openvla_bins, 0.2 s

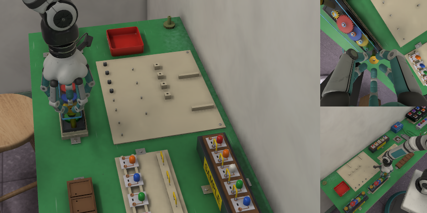R -215 -11 1223, -1 75 66, 16 65 -74, 34, tips 0 -26 146, 23 -9 145, 11 22 146, -14 20 145, -24 -8 145. Base. Camera 904, 1 -75 -66

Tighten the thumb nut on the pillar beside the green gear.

121 105 121 128 101 104 89 128 123 128 133 127 128 133 132 128 125 132 129 123 127 128 128 128 128
